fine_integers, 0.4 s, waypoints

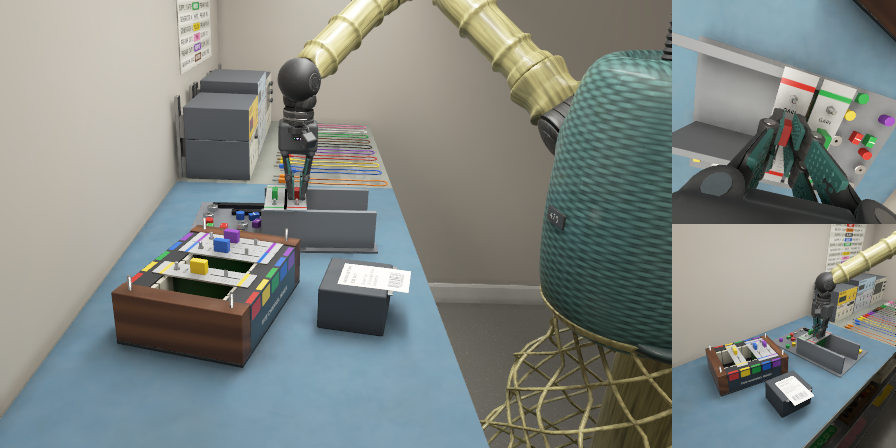R 656 -262 113, 0 0 -100, 100 -4 0, 11. Base. Camera 708 902 511, -11 -92 -38, -99 10 4
65558,-26196,11317,22581,21788,-10,1121,0,0,0

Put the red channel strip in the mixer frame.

65879,-25577,22976,22903,21434,79,40,6,0,-1
